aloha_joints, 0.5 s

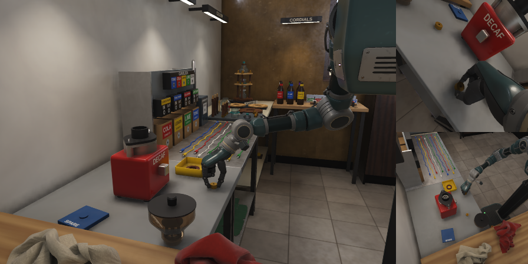R joints -5 41 -18 101 40 -45 -6, 445 -228 735, 1 0 -100, 91 42 1, 11, tips 15 26 124, 16 60 125, 7 44 66, -10 40 59, -21 39 53. Torso joints 754. Base. Camera 183 675 1167, 32 -92 -25, -94 -33 -1
[-0.091, 0.710, -0.308, 1.756, 0.702, -0.781, -0.111, 0.11, 0.015, 0.026, 0.124, 0.016, 0.060, 0.125, 0.007, 0.044, 0.066, -0.010, 0.040, 0.059, -0.021, 0.039, 0.053, 0.754, 0.000, 0.000, 0.000]

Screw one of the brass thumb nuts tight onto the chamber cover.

[-0.045, 0.779, -0.285, 1.867, 0.766, -0.899, -0.079, 0.00, 0.016, 0.040, 0.121, 0.018, 0.047, 0.120, 0.007, 0.045, 0.063, -0.010, 0.041, 0.057, -0.021, 0.041, 0.052, 0.754, 0.000, 0.000, 0.000]
